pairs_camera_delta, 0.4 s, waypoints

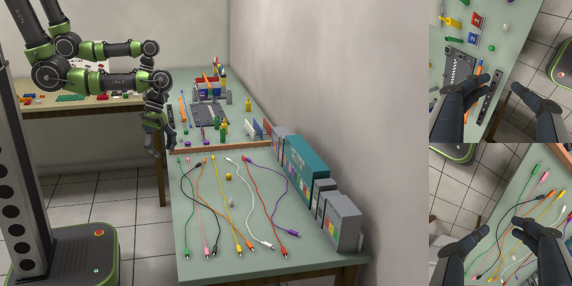R -176 24 1299, 20 86 47, 69 -47 55, 37, tips 0 -27 146, 12 27 147, -12 27 147. L -248 -187 1694, 37 80 47, -84 50 -20, 35, tips 0 26 146, 12 -26 147, -12 -26 147. Base. Camera 1508, -2 -90 -44

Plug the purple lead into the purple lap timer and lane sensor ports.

R: position x=-44 y=+21 z=-52 rotation rx=-4.1 ry=-16.8 rz=+2.2 grip=-11 thumb thumb_x=+0 thumb_y=+7 thumb_z=-1 index index_x=+0 index_y=-5 index_z=+0 middle middle_x=+0 middle_y=-5 middle_z=+0 | L: position x=-68 y=+19 z=-72 rotation rx=-7.7 ry=-5.7 rz=-2.1 grip=-32 thumb thumb_x=+0 thumb_y=-21 thumb_z=-7 index index_x=+0 index_y=+17 index_z=-5 middle middle_x=+0 middle_y=+17 middle_z=-5
